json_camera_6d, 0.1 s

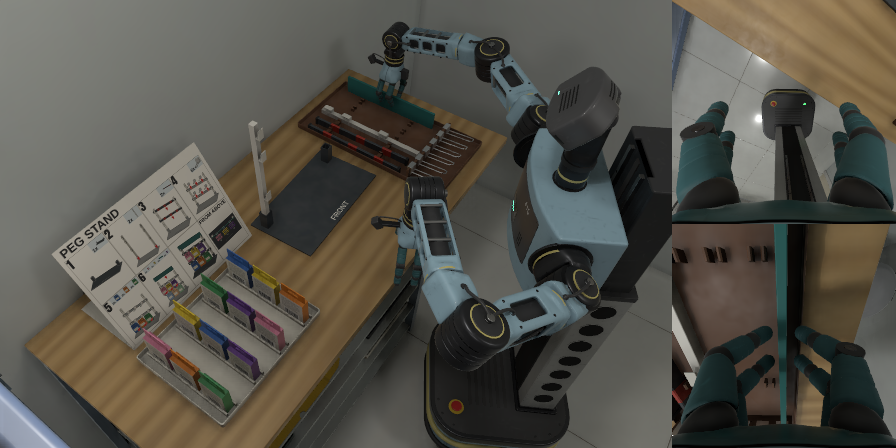R 176 -411 1863, -1 64 77, 59 -62 52, 23, tips 19 -19 131, 19 19 131, -19 19 131, -19 -19 131. L 158 70 1287, -6 58 81, 9 -80 59, 112, tips 19 66 131, 19 -66 131, -19 -66 131, -19 66 131. Base. Camera 2015, 0 -63 -77
{"right": {"position": [0.176, -0.411, 1.863], "rotation": [-0.809, -0.458, 0.369, 0.588, -0.616, 0.524], "gripper": 0.023, "thumb": [0.019, -0.019, 0.131], "index": [0.019, 0.019, 0.131], "middle": [-0.019, 0.019, 0.131], "ring": [-0.019, -0.019, 0.131]}, "left": {"position": [0.158, 0.070, 1.287], "rotation": [-0.995, -0.102, 0.006, 0.087, -0.805, 0.587], "gripper": 0.112, "thumb": [0.019, 0.066, 0.131], "index": [0.019, -0.066, 0.131], "middle": [-0.019, -0.066, 0.131], "ring": [-0.019, 0.066, 0.131]}, "base": [0.000, 0.000, 0.000]}

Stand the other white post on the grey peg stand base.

{"right": {"position": [0.176, -0.421, 1.851], "rotation": [-0.809, -0.458, 0.369, 0.588, -0.616, 0.524], "gripper": 0.023, "thumb": [0.019, -0.019, 0.131], "index": [0.019, 0.020, 0.131], "middle": [-0.019, 0.020, 0.131], "ring": [-0.019, -0.019, 0.131]}, "left": {"position": [0.158, 0.070, 1.287], "rotation": [-0.995, -0.102, 0.006, 0.087, -0.805, 0.587], "gripper": 0.112, "thumb": [0.019, 0.066, 0.131], "index": [0.019, -0.066, 0.131], "middle": [-0.019, -0.066, 0.131], "ring": [-0.019, 0.066, 0.131]}, "base": [0.000, 0.000, 0.000]}
